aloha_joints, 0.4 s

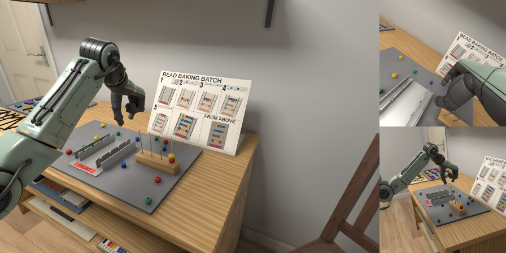R joints 10 14 114 12 -92 1, 626 -28 923, 1 17 -99, 100 -7 0, 20, tips 19 29 148, 20 84 150, 8 52 90, -13 48 79. Torso joints 636. Base. Camera 90 -430 1208, 85 27 -45, 30 -95 1
[0.183, 0.244, 1.995, 0.203, -1.603, 0.019, 0.17, 0.019, 0.029, 0.148, 0.020, 0.084, 0.150, 0.008, 0.052, 0.090, -0.013, 0.048, 0.079, 0.636, 0.000, 0.000, 0.000]

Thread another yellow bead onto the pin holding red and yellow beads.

[-0.004, 0.226, 1.881, 0.115, -1.449, 0.126, 0.17, 0.019, 0.029, 0.148, 0.020, 0.083, 0.150, 0.008, 0.052, 0.090, -0.013, 0.049, 0.079, 0.636, 0.000, 0.000, 0.000]
